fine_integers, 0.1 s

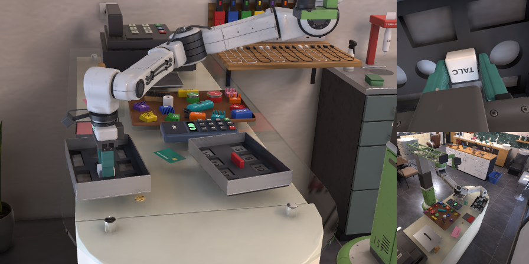R 932 187 1034, 0 0 -100, -13 99 0, 46. Base. Camera 951 1457 1660, -18 -90 -38, -98 19 3
93160,18684,103422,2076,-31299,-1,4615,0,0,0

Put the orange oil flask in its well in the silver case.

93202,18699,105868,2073,-31306,-6,4615,0,-3,3
